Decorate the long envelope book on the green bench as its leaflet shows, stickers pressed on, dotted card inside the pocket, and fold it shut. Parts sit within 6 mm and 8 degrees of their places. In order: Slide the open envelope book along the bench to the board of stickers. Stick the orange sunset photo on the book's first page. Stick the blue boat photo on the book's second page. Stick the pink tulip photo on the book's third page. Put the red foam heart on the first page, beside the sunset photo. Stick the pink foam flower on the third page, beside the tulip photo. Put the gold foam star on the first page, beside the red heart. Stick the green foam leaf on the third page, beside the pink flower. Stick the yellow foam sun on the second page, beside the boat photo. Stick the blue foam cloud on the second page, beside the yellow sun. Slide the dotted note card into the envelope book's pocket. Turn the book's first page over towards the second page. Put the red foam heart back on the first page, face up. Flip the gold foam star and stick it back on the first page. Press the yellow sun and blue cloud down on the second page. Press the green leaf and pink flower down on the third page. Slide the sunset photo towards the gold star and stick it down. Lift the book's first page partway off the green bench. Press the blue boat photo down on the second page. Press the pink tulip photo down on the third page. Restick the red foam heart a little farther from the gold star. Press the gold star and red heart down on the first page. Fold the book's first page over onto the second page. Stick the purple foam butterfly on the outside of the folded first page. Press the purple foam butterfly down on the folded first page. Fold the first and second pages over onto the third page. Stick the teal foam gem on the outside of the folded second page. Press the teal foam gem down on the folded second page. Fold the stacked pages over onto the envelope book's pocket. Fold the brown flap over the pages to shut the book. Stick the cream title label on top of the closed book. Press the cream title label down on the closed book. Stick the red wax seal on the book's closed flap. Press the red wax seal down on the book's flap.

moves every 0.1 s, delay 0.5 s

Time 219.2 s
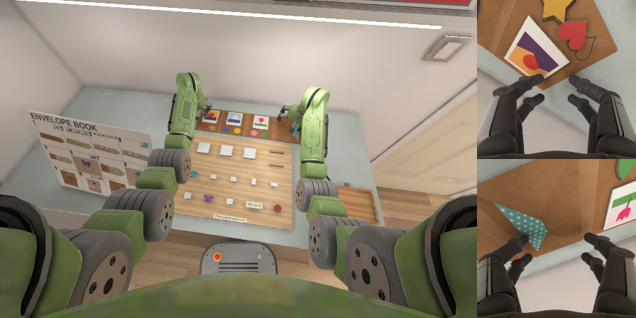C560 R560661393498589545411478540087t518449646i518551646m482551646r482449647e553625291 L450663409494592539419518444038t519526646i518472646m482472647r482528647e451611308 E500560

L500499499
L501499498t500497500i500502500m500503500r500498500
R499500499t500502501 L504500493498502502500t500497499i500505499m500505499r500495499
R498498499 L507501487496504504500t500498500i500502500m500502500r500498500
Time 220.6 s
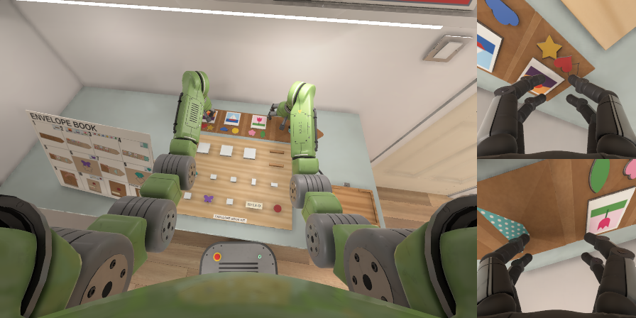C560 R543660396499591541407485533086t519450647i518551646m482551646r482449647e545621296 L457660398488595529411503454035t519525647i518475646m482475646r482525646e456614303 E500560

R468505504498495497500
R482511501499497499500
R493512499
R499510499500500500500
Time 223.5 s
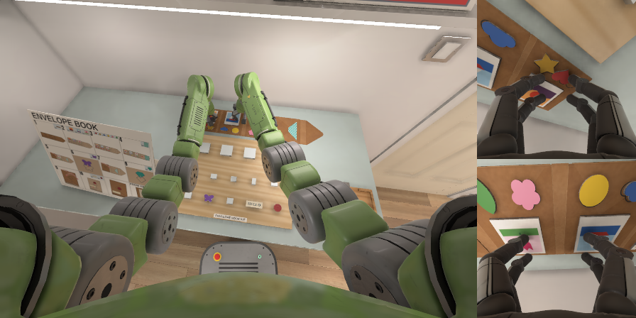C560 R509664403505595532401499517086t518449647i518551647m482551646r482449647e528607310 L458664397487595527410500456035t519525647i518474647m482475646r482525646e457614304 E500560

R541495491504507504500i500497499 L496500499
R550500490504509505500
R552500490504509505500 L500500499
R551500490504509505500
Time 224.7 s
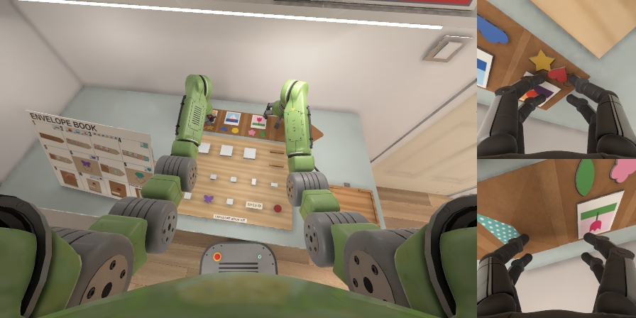C560 R547659395500591542409483537086t519450647i518551646m482551646r482449647e547622294 L456664396487595527410499457035t519525647i518474647m482475646r482525646e456614303 E500560

R491505500
R490506500
R492507500
hold
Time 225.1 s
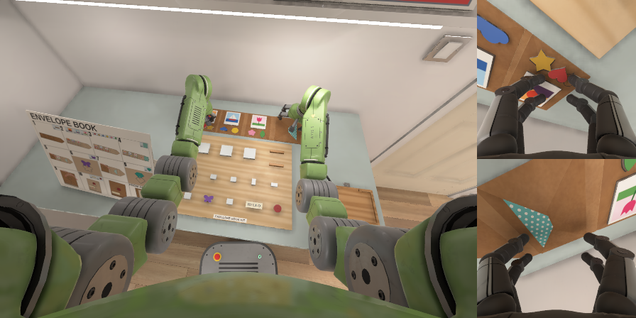C560 R561661393499589545413477543085t519450647i518551646m482551646r482449647e553625290 L456664396486595527410499457035t519525647i518474647m482475646r482525646e456614303 E500560

Rt501503500
Rt501504500
Rt501505500
hold
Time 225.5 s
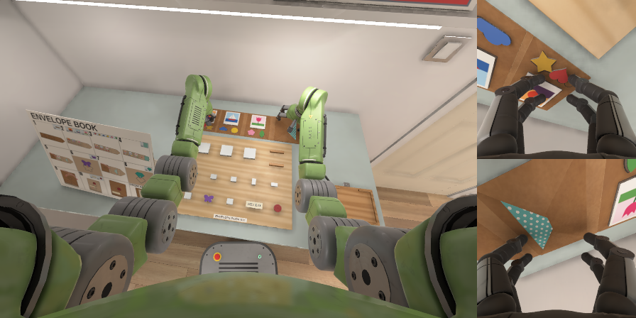C560 R558661394500589545413478543088t518447647i518551646m482551646r482449647e552625291 L456664397486595527410499457035t519525647i518474647m482474646r482525646e456614304 E500560

Rt501506501
L499499499
Rt501506501 L499499498
Rt502507501
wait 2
Rt501504501
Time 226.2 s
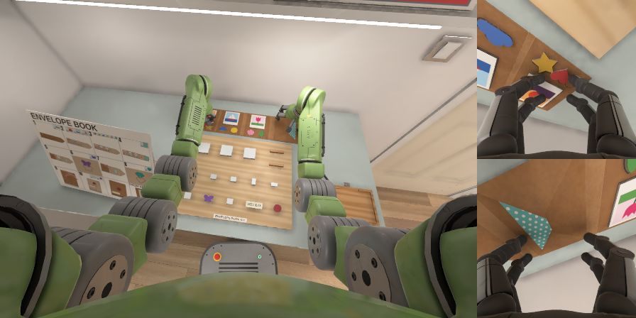C560 R558662394501589545413479543089t518447646i518551646m482551646r482449647e552625291 L456664397486595527410499457035t519525647i518474647m482475646r482525646e456614304 E500560

Rt501503501
Rt501502501 L499500500t500494500i500505500m500504501r500496501
L496501501500500499500
L495501502t500494499i500505500m500504500r500495500
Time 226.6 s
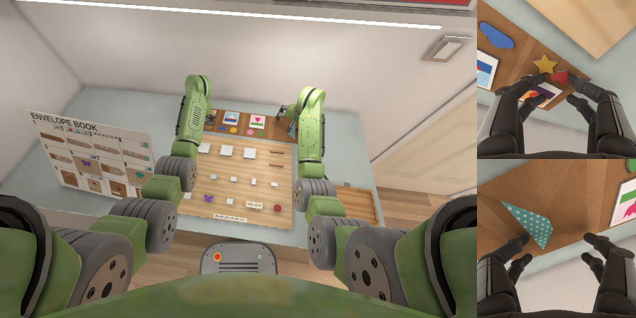C560 R558662394500589545413478543085t519450646i518551646m482551646r482449647e552625291 L456664396486595527410499457035t519525647i518474647m482475646r482525646e456614303 E500560

Rt501500500 L496500501t500494500i500506500m500506500r500494500
Lt500494500i500505500m500506500r500494500
Lt500495500i500505500r500494500
R498506498t500500501 Lt500494500i500506500m500506500r500494500
Rt500499501 Lt500494500i500506500m500506500r500494500
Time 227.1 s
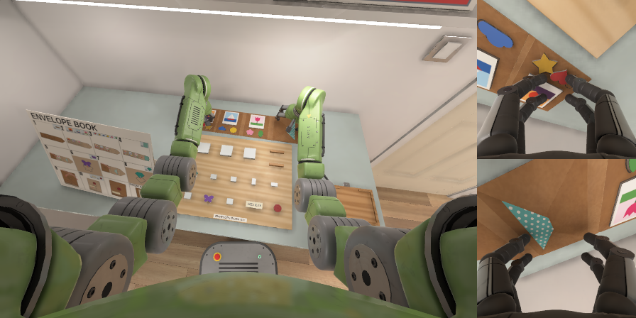C560 R558661394500589545413478544084t519451647i518551646m482551646r482449647e552625291 L455664397487595527410500457026t519520647i518478647m482477647r482523647e455614304 E500560

Lt500499500i500501500m500506500r500494500
Li500501499m500506500r500494500
Rt501499500 Lm500506500r500494500
Lm500506499r500494499
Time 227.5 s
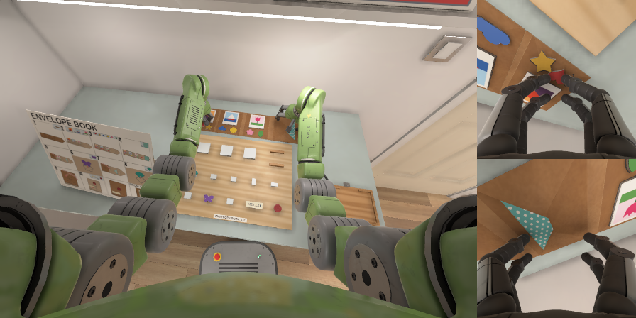C560 R558662394500589545413478544084t519451646i518551646m482551646r482449647e552625291 L454664397487596527410500457015t519514647i518483647m482483647r482516647e455614304 E500560

Rt501498500 Lt500497499i500504499m500502499r500497499
Lt500493498i500509497m500506497r500494497
Lt500492497i500511496m500507496r500492496
hold
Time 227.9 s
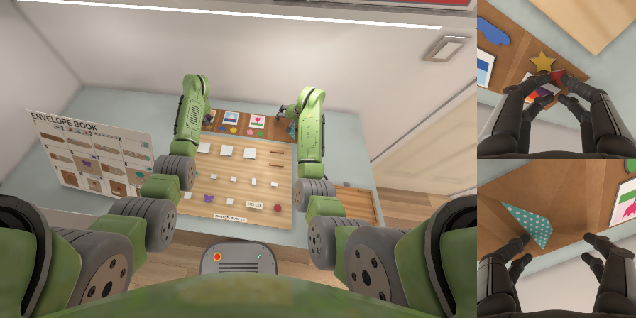C560 R558661394500589545413478544085t518450647i518551646m482551646r482449647e552625291 L454664397487596527410500457014t519513647i518483647m482490647r482509647e455614304 E500560

L500500500i500512495m500508496r500492496
Rt501498500 Lt500492496i500513495
L500499500
L500497499
Rt502497500 L499496500500501500500
L497495500500502500500t500497499i500506498
L494494501500504500500t500498500r500492496
Rt501497501 L492497501500506501500t500501503i500499503m500502501r500499501
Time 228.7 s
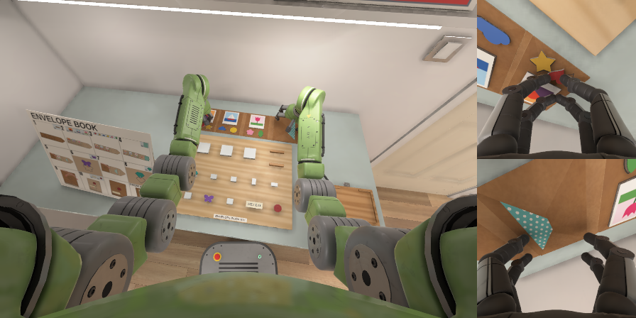C560 R558661394500589545413478544085t518450647i518551646m482551646r482449647e552625291 L454664397487596527410500457013t519512647i518483647m482494646r482505646e455614304 E500560

Lt500500503
Lt500498502i500501502
Lt500497500i500504500
R501500500500500500500 Li500503499m500505498r500495498
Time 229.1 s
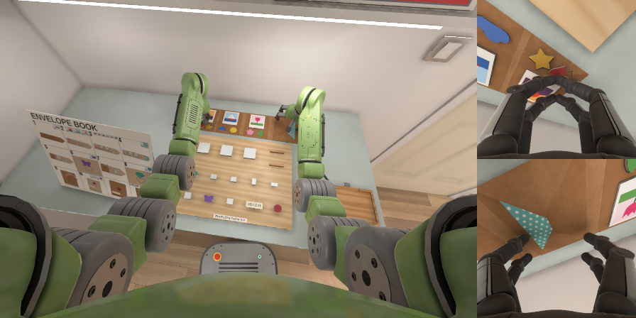C560 R558661394500589545413478543086t519449646i518551646m482551646r482449647e552625291 L453662397488596527409500459000t519506644i518493644m482494646r482505646e455613304 E500560

Lt500494497i500508497m500510496r500490496
Lt500492496i500510495m500513494r500488494
R499500498 Li500510495r500488494
Rt499499499 Lr500488494
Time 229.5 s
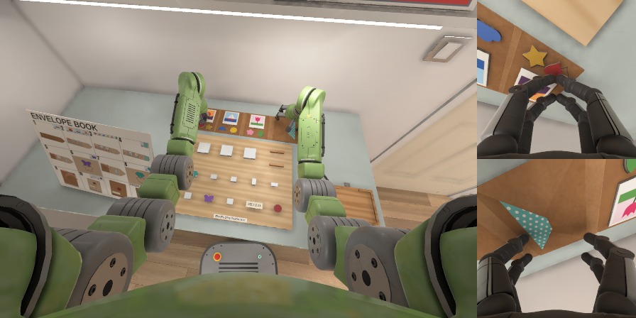C560 R558661394500589545413478543086t519449647i518551646m482551646r482449647e552625291 L452662398488596527407499463000t519506647i518491647m482493647r482507648e454613304 E500560

Rt499500499 L500499499500501500500t500495497i500508496m500510495r500490495
L501499499500505500500t500503499i500500499m500501498r500500498
R500500499 L502499499501509500500t500516500i500487500m500486499r500514499
Rt500501500 L502499500501513500500t500521500i500480501m500478500r500522500
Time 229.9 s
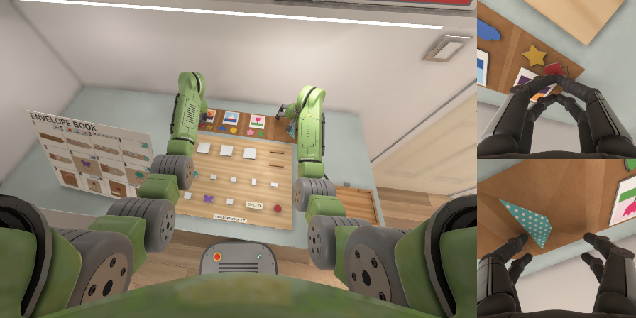C560 R558661394501589545413479544088t519448647i518551646m482551646r482449647e552624291 L452662397488596527407499463000t519505646i518493646m482494647r482506647e453613304 E500560

L503498500501516500500t500518501
L504498500501517500500
Rt500501500 L503499500501516499500t500503500m500496500r500504500
Rt500502500 L502500500501512499500
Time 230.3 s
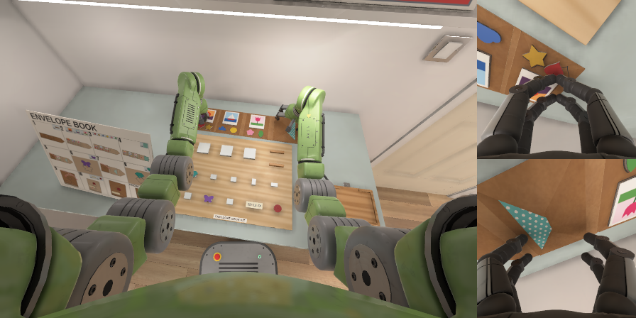C560 R558661394500589545413478543088t518447646i518551646m482551646r482449647e552624291 L452662397490596528405499468000t519507646i518493646m482494646r482507646e453613303 E500560

L501502499501507500500
Rt500502501 L500505499t500499500m500501500r500499500
L500506499
hold
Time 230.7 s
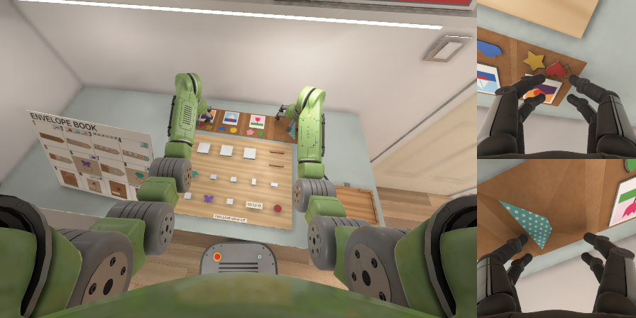C560 R558661394500589545413478543088t518448646i518551646m482551646r482449647e552625291 L454662398496595531401499490037t519527647i518474647m482473647r482527647e452614302 E500560

hold
hold
L500501497t500496500i500505500m500504500r500496500
L501501496t500495500i500506500m500505500r500495500
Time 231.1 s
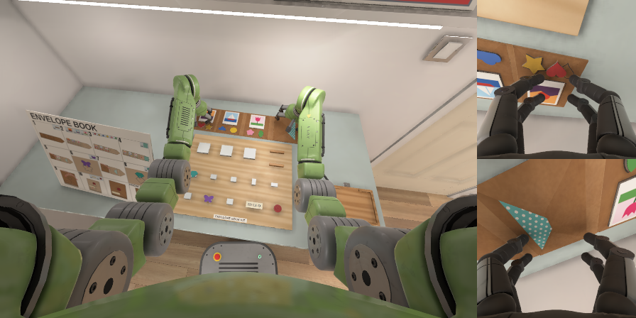C560 R558661394500589545413478543086t518449647i518551646m482551646r482449647e552625291 L454663398500595532400500499038t519527647i518473647m482473647r482527647e451615301 E500560

Lt500495500i500506500m500505500r500495500
L500500498t500495500i500506500m500505500r500495500
Rt500500499 Lt500495500i500506500m500505500r500495500
Lt500495500i500506500m500505500r500495500
Lt500495500i500506500m500505500r500495500
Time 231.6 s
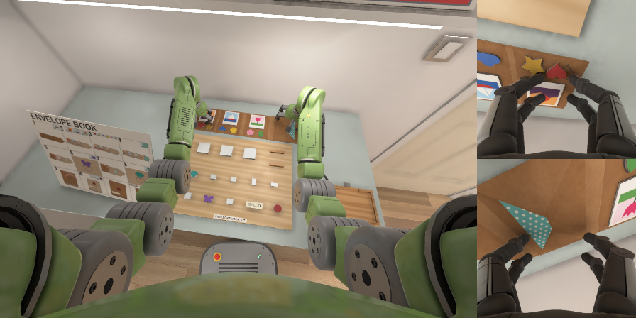C560 R558661394500589545413478544086t518449647i518551646m482551646r482449647e552624291 L454664398499595532400500499035t519525647i518474647m482474647r482526647e451616301 E500560

Lt500495500i500506499m500505500r500495500
Lt500500499i500507499m500505500r500495500
Lt500500499i500502499m500505500r500495500
Rt500499501 Lt500495498i500508497m500504498r500496498
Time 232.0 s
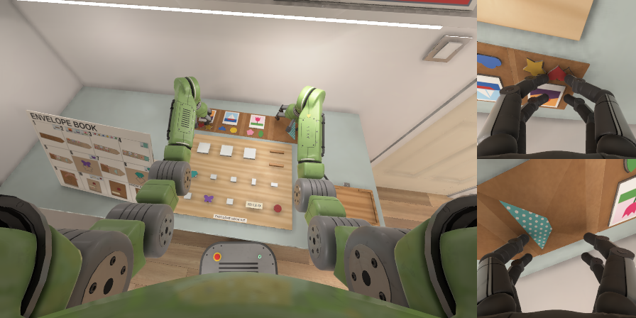C560 R558661394500589545413478543086t518449647i518551646m482551646r482449647e552624291 L455664397500595532400500499021t519518647i518481647m482481647r482520647e452616301 E500560

Lt500490497i500512495m500508496r500492496
hold
hold
Li500513495
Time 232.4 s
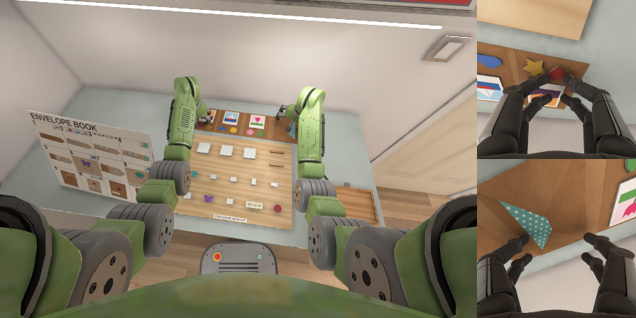C560 R558661394500589545413478543086t518449646i518551646m482551646r482449647e552625291 L454664397500595532400500499017t519516647i518483648m482486647r482514647e451616301 E500560

hold
L500500499
L500499499
L500498499
